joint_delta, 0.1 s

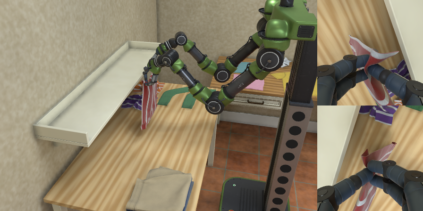R joints -12 35 102 7 -75 163, 730 -77 411, 41 0 -91, -81 -47 -36, 0, tips 0 -4 141, 12 5 143, -12 5 144. L joints -6 32 105 14 -76 156, 723 138 397, 41 0 -91, 79 -50 35, 0, tips 0 5 142, 12 -6 144, -12 -7 144. Torso joints 708. Base. Camera 201 1634 1182, 25 -82 -51, -96 -28 -2

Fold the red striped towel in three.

Rt500515491i500488494m500488494 Lt500484492i500513494m500514494 B500500500
